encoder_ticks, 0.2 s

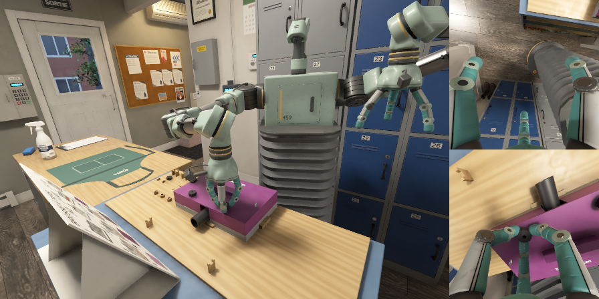R joints 78 40 -74 98 -142 124 2, 518 -223 94, 1 -1 -100, -98 -18 -1, 19, tips 0 -17 146, 15 9 146, -16 9 146. L joints 127 52 -97 127 -97 115 -41, 344 224 287, 0 0 -100, 21 -98 0, 142, tips 0 82 147, 71 -41 147, -71 -41 147. Torso joints 369. Base. Camera 1006 -72 445, -91 -25 -34, -24 97 -7
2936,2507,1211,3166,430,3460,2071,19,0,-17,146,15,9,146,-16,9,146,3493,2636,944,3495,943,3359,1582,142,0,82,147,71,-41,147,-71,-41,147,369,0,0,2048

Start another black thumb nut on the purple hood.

2913,2502,1248,3167,389,3498,2431,5,0,-5,140,-1,0,137,-2,-1,138,3493,2636,944,3494,943,3360,1581,142,0,82,147,71,-41,147,-71,-41,147,368,0,0,2048
